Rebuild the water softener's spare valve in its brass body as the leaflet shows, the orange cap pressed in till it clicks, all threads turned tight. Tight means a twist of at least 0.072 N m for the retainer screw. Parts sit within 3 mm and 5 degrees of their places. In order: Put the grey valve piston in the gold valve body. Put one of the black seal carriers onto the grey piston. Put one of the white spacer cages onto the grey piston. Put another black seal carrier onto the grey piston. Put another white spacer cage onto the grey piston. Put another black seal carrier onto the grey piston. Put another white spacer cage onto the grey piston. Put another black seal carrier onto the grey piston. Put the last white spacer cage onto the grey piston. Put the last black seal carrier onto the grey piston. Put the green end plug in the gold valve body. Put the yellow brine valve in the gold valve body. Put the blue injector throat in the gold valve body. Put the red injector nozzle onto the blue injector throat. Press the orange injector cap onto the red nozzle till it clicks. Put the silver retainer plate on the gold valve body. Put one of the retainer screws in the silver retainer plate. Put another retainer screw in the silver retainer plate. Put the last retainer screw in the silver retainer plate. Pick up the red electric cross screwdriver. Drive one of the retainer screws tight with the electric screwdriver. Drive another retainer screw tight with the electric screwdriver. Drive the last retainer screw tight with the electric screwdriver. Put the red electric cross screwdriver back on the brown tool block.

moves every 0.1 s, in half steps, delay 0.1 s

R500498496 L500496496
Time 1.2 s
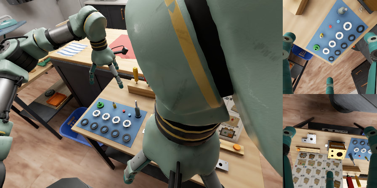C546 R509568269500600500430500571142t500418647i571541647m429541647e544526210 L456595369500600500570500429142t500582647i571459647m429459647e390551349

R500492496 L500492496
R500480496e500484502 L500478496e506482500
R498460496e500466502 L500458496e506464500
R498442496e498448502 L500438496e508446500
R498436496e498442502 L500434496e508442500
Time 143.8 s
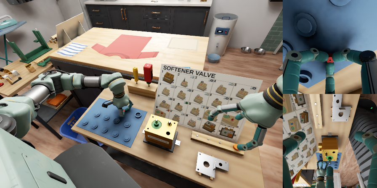C546 R564602306474596511422486439110t500437647i555531647m445531647e584547229 L461661369500600500416500554010t500514631i511494632m489494632e392592361

L532430468500494500500
L553422449500490500500
L572420434500486500500
L580420424500484500500
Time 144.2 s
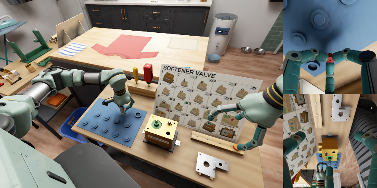C546 R564602306474596511422486439110t500437647i555531647m445531647e584547229 L466651365500600500415500552010t500514632i511494632m489494632e395588363

L585422421500484500500
L585424421500484500500
L585424421500484500500
L583424421500484500500
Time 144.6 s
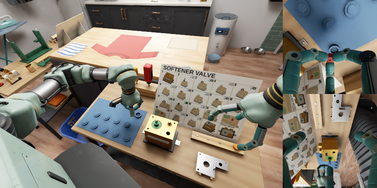C546 R564602306474596511422486439110t500437647i555531647m445531647e584547229 L480638353500600500410500544010t500514632i511494632m489494632e411586366

L583424423500486500500
L574432430500488500500
L561446441500490500500
L549462453498490500500
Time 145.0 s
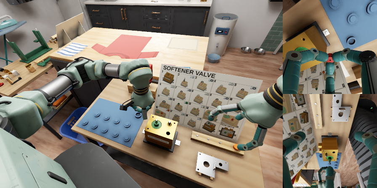C546 R564602306474596511422486439110t500437647i555531647m445531647e584547229 L494626340500600501407500536010t500514632i511494632m489494632e430581365

L542478458498488498500
L549488455498488498500
L564498440500488498500
L574504430500490500500
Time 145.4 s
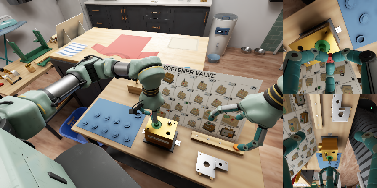C546 R564602306474596511422486439110t500437647i555531647m445531647e584547229 L503621332500600500404500530010t500514632i511494632m489494632e442579363

L574508428500490500500
L561520441500492500500
L540536458500494500500
L519548477
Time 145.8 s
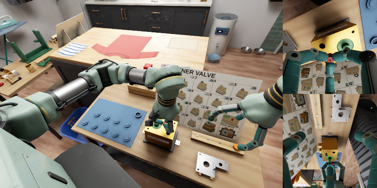C546 R565602306474596511422486439110t500437647i555531647m445531647e584547229 L515623321500600500403500524010t500514632i511494632m489494632e456580356

L507550490500498498500
L498540498
L498524500
hold
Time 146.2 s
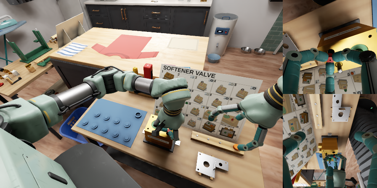C546 R564602306474596511422486439110t500437647i555531647m445531647e584547229 L518631318500600500402500522010t500514632i511494632m489494632e459586353

hold
hold
hold
hold
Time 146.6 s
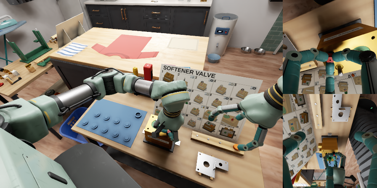C546 R564602306474596511422486439110t500437647i555531647m445531647e584547229 L518633318500600500402500522010t500514632i511494632m489494632e458587353

hold
L494498502
hold
Li494504496
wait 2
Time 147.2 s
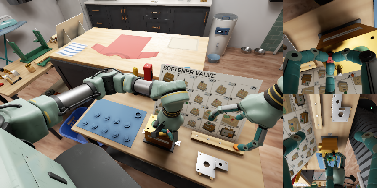C546 R564602306474596511422486439110t500437647i555531647m445531647e584547229 L518633318500600500403500522010t500514632i511494632m489494632e458587353

L496502500
L496508502
L496512502
L498510502
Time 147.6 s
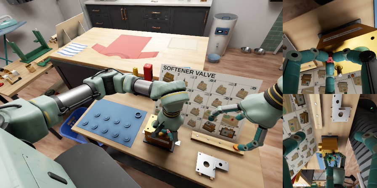C546 R564602306474596511422486439110t500437647i555531647m445531647e584547229 L518633318500600500403500522010t500514632i511494632m489494632e458588353

L498506500
hold
hold
hold
